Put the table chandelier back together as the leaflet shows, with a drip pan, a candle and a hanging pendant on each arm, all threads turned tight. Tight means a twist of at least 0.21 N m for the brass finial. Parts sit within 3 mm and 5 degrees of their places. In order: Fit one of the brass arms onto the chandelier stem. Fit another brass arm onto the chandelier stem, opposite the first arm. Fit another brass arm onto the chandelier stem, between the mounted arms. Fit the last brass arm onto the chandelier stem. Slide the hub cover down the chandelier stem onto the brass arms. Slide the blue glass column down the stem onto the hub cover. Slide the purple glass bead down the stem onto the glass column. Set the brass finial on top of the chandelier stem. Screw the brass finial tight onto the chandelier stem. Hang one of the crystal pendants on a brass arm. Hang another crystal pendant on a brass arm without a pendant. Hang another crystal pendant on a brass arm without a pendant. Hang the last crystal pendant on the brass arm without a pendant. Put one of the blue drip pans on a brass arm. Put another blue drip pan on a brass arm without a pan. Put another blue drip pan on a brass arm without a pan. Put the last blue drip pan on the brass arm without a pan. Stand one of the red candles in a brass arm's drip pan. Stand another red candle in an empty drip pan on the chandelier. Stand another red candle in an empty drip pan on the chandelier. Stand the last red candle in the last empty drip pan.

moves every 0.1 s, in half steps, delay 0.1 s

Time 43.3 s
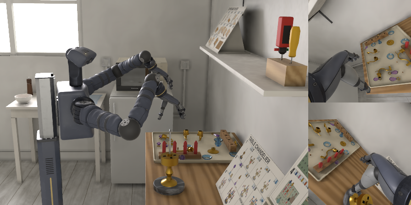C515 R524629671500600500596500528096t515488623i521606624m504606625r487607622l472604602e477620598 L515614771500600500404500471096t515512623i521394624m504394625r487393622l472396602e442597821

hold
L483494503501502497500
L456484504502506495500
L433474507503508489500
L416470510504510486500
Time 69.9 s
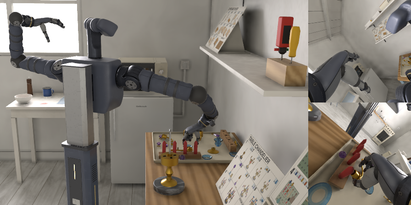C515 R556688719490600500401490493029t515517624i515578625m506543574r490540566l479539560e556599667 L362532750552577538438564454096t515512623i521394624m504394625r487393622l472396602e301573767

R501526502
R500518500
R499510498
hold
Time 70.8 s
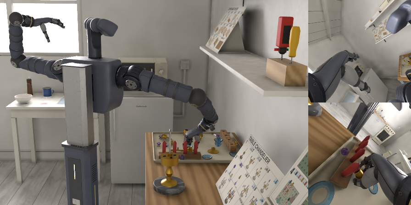C515 R556693719490600500401491493021t515522624i515573625m506543574r490540566l479539560e556603669 L362532751552577538438564454096t515512623i521394624m504394625r487393622l472396602e301573767

Rt500504500i500496500
Rt500502499i500499499
Rt502516495i502487496m500500498r500500498l500500498
Rt503528489i504475490m500500497r500500497
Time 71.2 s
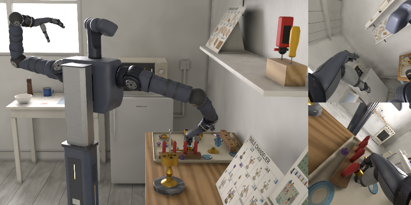C515 R556693719490600500401491493012t515528625i515567625m506543574r490540566l479539560e556603669 L362532750552577538438564454096t515512623i521394624m504394625r487393622l472396602e301573767

Rt504533486i505469486l501500497
Rt503531487m500500497r500500497
Rt503531487i505468486m500500497r500500497l501501497
Rm500500497
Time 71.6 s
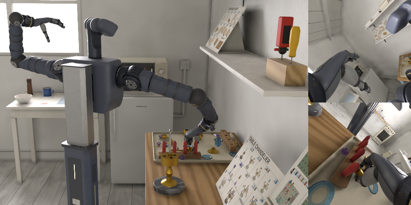C515 R556693719490600500401491493008t515531624i517565625m506543571r490540563l479539557e556603669 L362532750552577538438564454096t515512623i521394624m504394625r487393622l472396602e301573767

Rt504531486m500500497r500500497l500500498
R500494500t505531487i505470487m500500497l500500498
R500480500t505530487i505471487m500500497r500500497l500500498
R500464500t504529488i505471488m500500497l500501498
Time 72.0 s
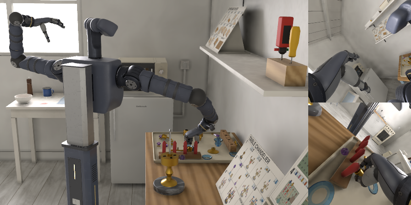C515 R556693719490600500401490493009t515531624i515565625m506544567r491540560l479540554e556602668 L363532751552577538438564454096t515512623i521394624m504394625r487393622l472396602e301573767

R500444500t503528489i505472489m500500497r499501498l500501498
R500428500t501515494i502487495m500501498
R500412500t498489504i497513504m500500501r500501501l500500501
R500428500t498494503i498508503m500500510r500499508l500498508
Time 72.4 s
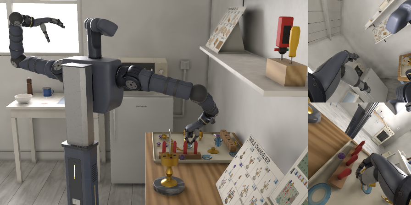C515 R556681719491600500401491493000t517543620i518552621m506544564r490541557l479541552e557596665 L362532750552577538438564454096t515512623i521394624m504394625r487393622l472396602e301573767

R500468500t499489504i499509504l501498507
Ri499503502l500499505
Rl500500502
Rt500498500m500500501r500500501
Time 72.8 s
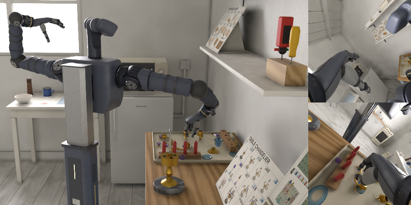C515 R556672720491600500401491493005t515533624i516562626m506544573r490540565l479539559e556591662 L362532750552577538438564454096t515512623i521394624m504394625r487393622l472396602e301573767

hold
R500498500t500498500i500502500
R500484500t500493500i500507500
R500470500t500498500i500502500
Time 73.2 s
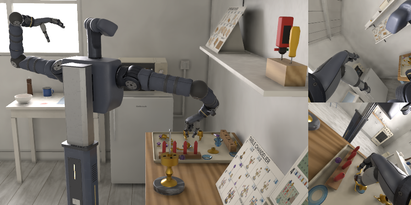C515 R556672720490600500401491493007t515531625i515562626m506543574r490540566l478539560e557591662 L362532750552577538438564454096t515512623i521394624m504394625r487393622l472396602e301573767

R500466500t500491500i500509500
R500470500t500492500i500508500
R500482500
R500494500
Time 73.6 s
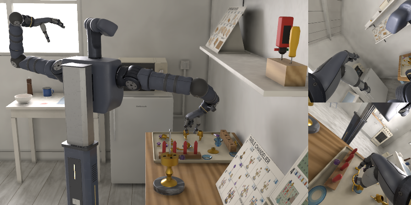C515 R556665720491600500401491493019t515523625i515571626m506544574r490540566l478539560e556588660 L362532750552577538438564454096t515512623i521394624m504394625r487393622l472396602e301573767

hold
R500500500
hold
B500500493
B500500480
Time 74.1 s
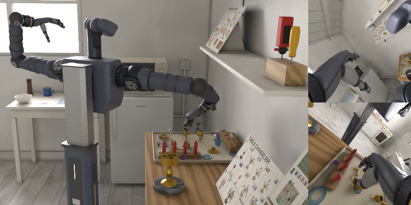C515 R556664720490600500401490493025t515519625i515574626m506544574r490540566l478539560e556588660 L362532750552577538438564454096t515512623i521394624m504394625r487393622l472396602e301573767

R501500497 B500500465
B500500452
L503500501 B500500441
R501500497 L503500501 B500500433
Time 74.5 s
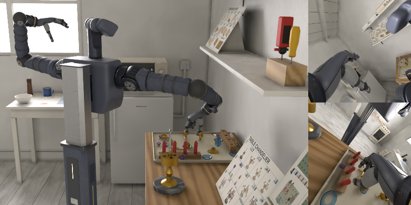C515 R558664703491600501401491505025t515519625i515574626m506544574r490540566l478539560e550587641 L370532757556577531433564462096t515512623i521394624m504394625r487393622l472396602e312573783

B500500430
B500500430
B500500433
B500500438
